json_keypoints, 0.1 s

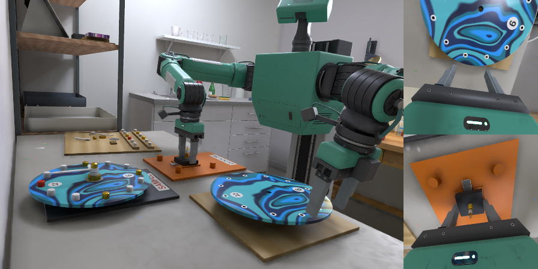R 537 16 35, -1 0 -100, 7 -100 0, 59. L 510 514 85, 0 -22 -98, -100 -1 0, 70. Base. Camera 962 799 292, -51 -84 -19, -86 50 8
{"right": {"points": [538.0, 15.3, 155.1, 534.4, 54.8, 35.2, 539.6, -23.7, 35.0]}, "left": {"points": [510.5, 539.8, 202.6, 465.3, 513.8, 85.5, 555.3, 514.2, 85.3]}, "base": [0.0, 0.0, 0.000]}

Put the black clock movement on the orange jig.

{"right": {"points": [533.7, 15.6, 154.2, 530.8, 50.2, 34.2, 535.3, -18.5, 34.1]}, "left": {"points": [510.7, 539.9, 202.4, 465.5, 513.9, 85.3, 555.5, 514.3, 85.1]}, "base": [0.0, -0.2, 0.000]}
